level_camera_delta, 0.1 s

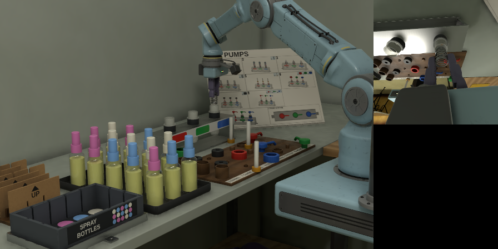R 77 354 1980, -1 100 0, 48 0 88, 22. Base. Camera 1298, 0 22 97, 100 2 0

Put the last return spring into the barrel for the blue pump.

R501511500500500500495 B500500500
